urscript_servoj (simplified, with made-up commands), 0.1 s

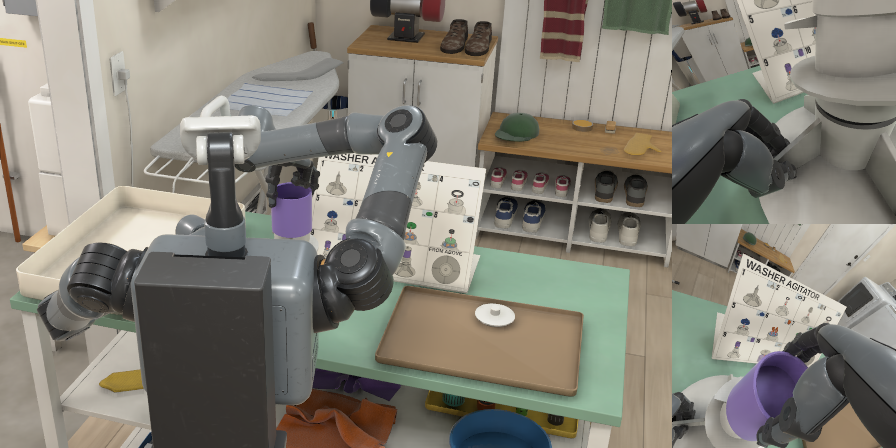R joints 118 46 -97 107 87 -93 125, 572 -36 288, 2 1 -100, 71 -70 1, 82, tips 15 -2 123, 28 95 124, 6 97 124, -14 43 56. L joints 32 38 -39 102 53 -54 37, 597 39 39, -15 -44 -88, -94 34 -1, 0, tips 17 -39 123, 24 -54 124, 6 -54 124, -13 -54 120. Torso joints 611. Base. Camera -1220 -272 1161, 88 7 -46, 8 -100 1
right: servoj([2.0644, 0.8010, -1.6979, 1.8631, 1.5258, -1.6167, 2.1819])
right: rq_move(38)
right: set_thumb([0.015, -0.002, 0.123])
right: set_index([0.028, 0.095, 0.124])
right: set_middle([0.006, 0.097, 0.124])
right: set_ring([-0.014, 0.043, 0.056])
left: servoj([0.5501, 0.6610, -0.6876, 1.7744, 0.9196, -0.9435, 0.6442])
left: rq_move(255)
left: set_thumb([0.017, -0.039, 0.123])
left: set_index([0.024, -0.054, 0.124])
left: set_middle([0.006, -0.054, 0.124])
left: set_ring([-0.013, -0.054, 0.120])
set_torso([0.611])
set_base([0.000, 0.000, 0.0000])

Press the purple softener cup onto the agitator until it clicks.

right: servoj([2.0441, 0.7879, -1.7153, 1.8589, 1.5186, -1.6029, 2.1825])
right: rq_move(78)
right: set_thumb([0.020, 0.049, 0.117])
right: set_index([0.026, 0.069, 0.124])
right: set_middle([0.006, 0.070, 0.121])
right: set_ring([-0.014, 0.043, 0.057])
left: servoj([0.5564, 0.6585, -0.6889, 1.7656, 0.9283, -0.9481, 0.6398])
left: set_thumb([0.022, -0.075, 0.102])
left: set_index([0.022, -0.028, 0.110])
left: set_middle([0.006, -0.042, 0.117])
left: set_ring([-0.013, -0.050, 0.118])
set_torso([0.610])
set_base([0.000, 0.000, 0.0004])
